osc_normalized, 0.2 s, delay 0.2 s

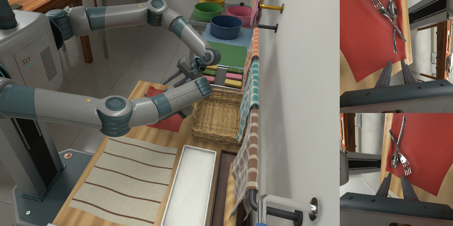R 537 83 867, -70 0 -71, 71 0 -70, 34. L 541 318 867, -70 0 -71, -71 1 70, 32. Base. Camera 779 -694 1616, -16 73 -67, 97 24 3

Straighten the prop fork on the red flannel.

[0.019, -0.005, 0.045, -0.006, -0.154, 0.001, 0.32, 0.020, -0.004, 0.039, 0.002, -0.148, -0.002, 0.32, 0.000, 0.000, 0.000]
